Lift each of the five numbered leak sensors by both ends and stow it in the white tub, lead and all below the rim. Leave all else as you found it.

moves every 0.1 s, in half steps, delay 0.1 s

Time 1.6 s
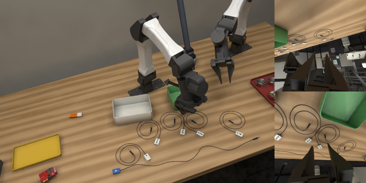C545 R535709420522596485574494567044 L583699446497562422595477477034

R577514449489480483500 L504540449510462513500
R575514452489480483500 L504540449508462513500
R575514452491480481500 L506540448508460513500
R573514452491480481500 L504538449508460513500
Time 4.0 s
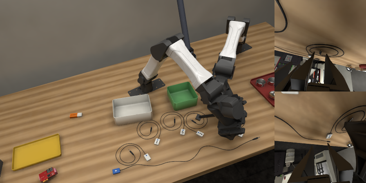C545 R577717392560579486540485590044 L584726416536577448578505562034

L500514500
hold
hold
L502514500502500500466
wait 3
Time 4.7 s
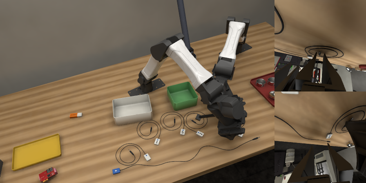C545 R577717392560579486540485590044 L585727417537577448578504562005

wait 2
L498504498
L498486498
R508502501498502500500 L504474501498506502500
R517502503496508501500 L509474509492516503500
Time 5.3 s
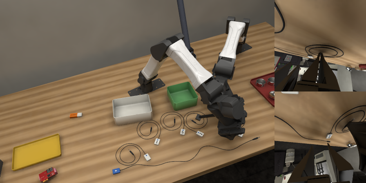C545 R577717392560579486540485590044 L584724416537577448578504562005

R524504508494514501500 L513476516488524504500
R527506516492520501500 L515476518487530506500
R529504518490522502500 L515480516487532506500
R531502519488524504500 L515490516488532504500
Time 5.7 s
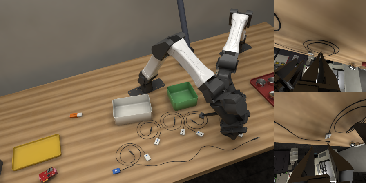C545 R581719394558579479548489587044 L587722419527575440586509550005

R531506517488522504500 L512500514492530503500
R527512518490520502500 L512506512494528503500
R520522513494514501500 L509506507496520503500
R511530506496508501500 L505500503
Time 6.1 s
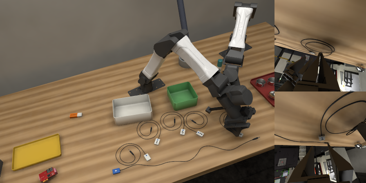C545 R586721398551579465560495580044 L589722422512572431594514531005

R504536501
R500538502
R501532504
R501522504
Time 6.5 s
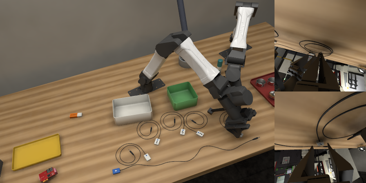C545 R588726398550578462563497578044 L590723423509572431595514527005

hold
hold
R498512502500500502460
R498512502500500502460
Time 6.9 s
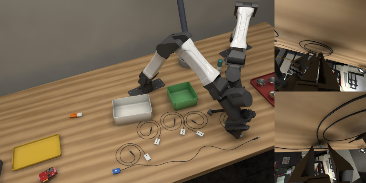C545 R588727398550578462563497577033 L590723423509572431595514527005

R501512506502500500467
hold
R501502506
R501482504
R499452506502502502500 L498476498496504501500
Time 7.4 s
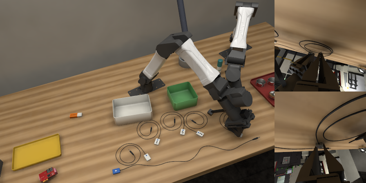C545 R588727398551577462563497577019 L590723423509572431595514527005

R492416503500508500500 L494444499492510499500
R488388502498516498500 L490418502488518498500
R480378503496522499500 L480404503483524497500
R469378507498526500500 L470400505481528497500
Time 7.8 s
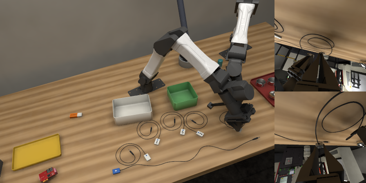C545 R586716399547579461567497574019 L589715423505569428597514521005

R457386513498528502500 L462400506479532497500
R448392516498530502500 L457402507479534497500
R436398518500530502500 L449406510477534498500
R426404522500528502500 L443408509476534500500
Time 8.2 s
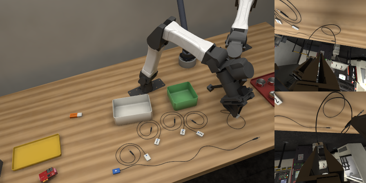C545 R578694400538579452580499560019 L582697424491559420599513499005

R419410523500528500500 L435412510476534502500
R406424523498528500500 L429418511476532504500
R398438522498528500500 L421426512479532505500
R395452527500526502500 L415436513479530505500
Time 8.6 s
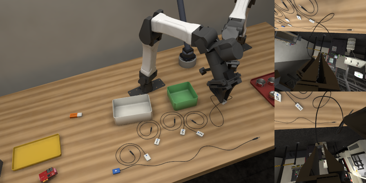C545 R560676405526579445591499542019 L568681426470546416595511472005

R389464530502524502500 L409442514479530505500
R386476532502522502500 L404450517481528507500
R384484535500520502500 L398458518483526507500
R384490535500520502500 L391470517485526506500
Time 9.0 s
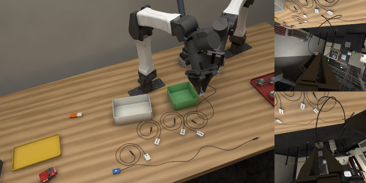C545 R539669411517580442596500527019 L550671430453534419588511453005

R386494534502518502500 L387480518485526506500
R386496534502518502500 L383484518487524506500
R388498534502516500500 L382486521487524506500
R388498534502516500500 L380486521487524508500
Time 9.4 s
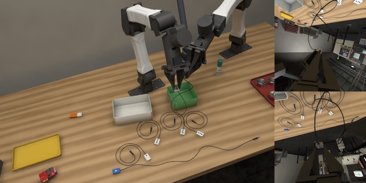C545 R519668416509580441599501516019 L532667433440526424580509440005

R388496534504516499500 L380486521487524508500
R390496536504514499500 L383486518487524510500
R390496536502514500500 L385486518487524510500
R392496535502514500500 L392490519489522508500
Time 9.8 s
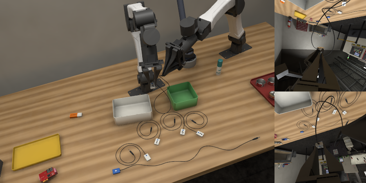C545 R497667422502581441600500504019 L509664437428516433569508428005

R394494533502512498500 L398488518491520507500
R401492530502510498500 L411488516493518505500
R411488526500508500500 L429490513495514505500
R436490518500506500500 L451496512496510503500
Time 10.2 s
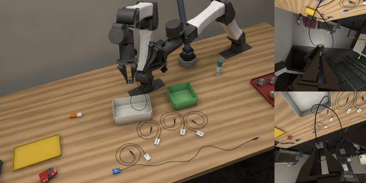C545 R473666428496581442600500493019 L488661440418507443557507418005

R467494509 L475502506498506500500
hold
hold
hold
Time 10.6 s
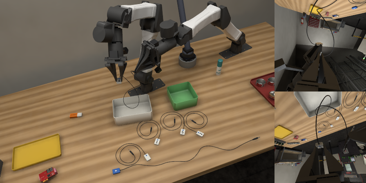C545 R467665430495581442600500491019 L484660441417505445555506417005

hold
hold
L494508503
hold
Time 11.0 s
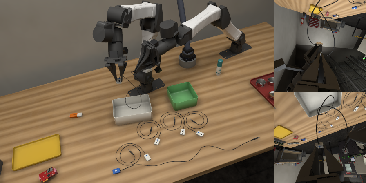C545 R467665430495581442600500491019 L484660441417505445555506417005

R500498502
hold
hold
hold
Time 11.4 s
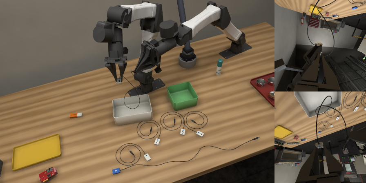C545 R467665430495581442600500491019 L484660441417505445555506417005

hold
hold
R500522510502498498500 L496526513503502495500
R501550518504496497500 L495548521505502491500
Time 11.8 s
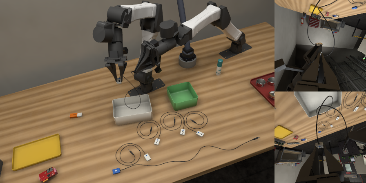C545 R467665430495581442600500491019 L484660441417505445555506417005

R503580518507494495500 L497574519510500486500
R503594508507492495500 L498582511510500484500
R500602500508492497500 L500576500510498486500
R499604494506492497500 L499580494510498486500
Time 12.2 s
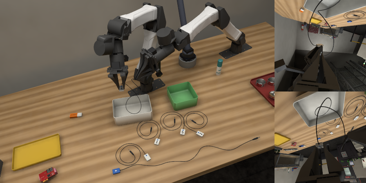C545 R467681433500584446600497496019 L483675444417517446555507417005

R501606492506492497500 L498590490512498484500
R504604489508492497500 L495600493513500482500
R504604489508492497500 L496602490513500482500
R503606491510492496500 L498598488514498484500
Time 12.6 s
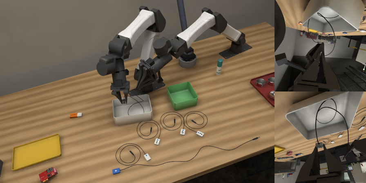C545 R467701431504586450600495501019 L482691443420528448556507418005

R503598495510492496500 L500586488512498486500
R502584498508492497500 L501572492510498488500
R500564500 L501554496507498491500
R502548502504496499500 L502540498505500493500
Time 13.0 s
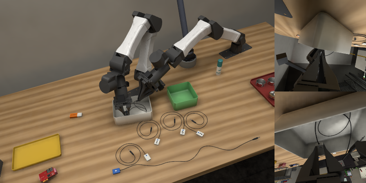C545 R467719430509589455600493505019 L482706442423540450557508419005

R502528502 L505524493503498495500
hold
hold
hold
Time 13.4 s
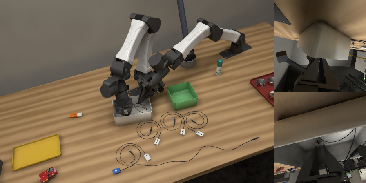C545 R467724430509589456600493506019 L482709442424542450558508419005

R502504500500498500515 L502510498502500498529
hold
hold
hold
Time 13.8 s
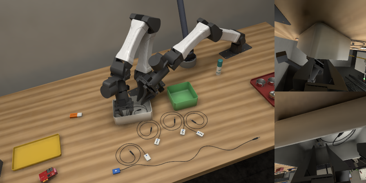C545 R467724430509589456600493506034 L482710441424542450558508419034

R500480500 L502484498500500500500
R500438502502498500500 L502442500498500502500
R508412499500494500500 L514420500500496502500
R520416497498490502500 L536418498502488500500
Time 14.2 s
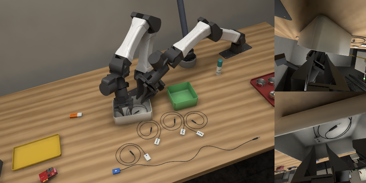C545 R468717430510590457599492507034 L482704441424542450558508419034

R538438498498484500500 L555428501504480497500
R556456493498478500500 L577444500505474495500
R567468487498476500500 L595464497507468493500
R576480482496472499500 L609484497509464493500
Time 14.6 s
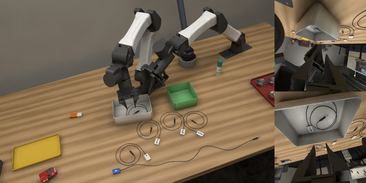C545 R476706429515589457598493519034 L494693441433546441569508428034

R584488481496468499500 L617500496513464492500
R590498480496466499500 L619512495515462490500
R596506481494464499500 L619516495515462492500
R598516482494464499500 L617520500513462492500
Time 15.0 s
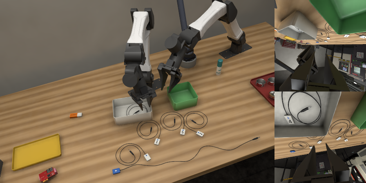C545 R493704425525588459591492540034 L516694440453555431585509448034

R601524486493464497500 L617522500513462494500
R603530488493464497500 L615526500513462494500
R600534490493466497500 L615530500514462496500
R598536491493466497500 L616536502515460496500
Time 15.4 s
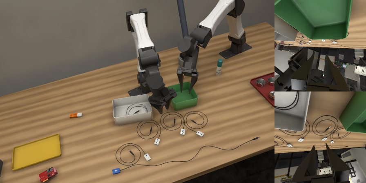C545 R513709422537585463578493562034 L539700440473563427596508472034

R594538493495468497500 L614540506515460496500
R588538496495470497500 L608544507514462498500
R581538499495474497500 L601546510514464498500
R569538501495478497500 L589546512512466498500
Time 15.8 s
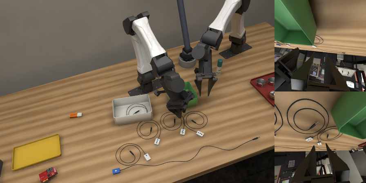C545 R533716420549582469560494580034 L563710441496572431600507502034

R557536501496480499500 L575542512510470498500
R547532501496484499500 L562536510508476501500
R531522501498488498500 L542524508506484501500
R514514502 L521510505
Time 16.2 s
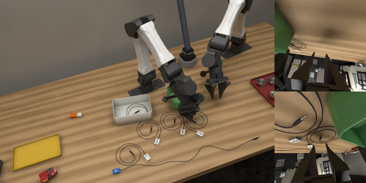C545 R543722420553580473551495586034 L575718443507576436598506518034

hold
L504496499498498500500
hold
hold
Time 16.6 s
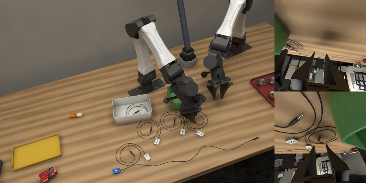C545 R543722420554580473550496586034 L575719443508576436598506519034

R501520506
R501536506
R499538506500500502500
R501528504
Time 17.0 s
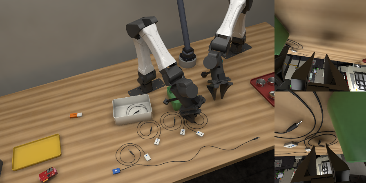C545 R543726421553580473550495587034 L575719443508577436598506519034

R502516502
hold
hold
R500512500498498500466
hold
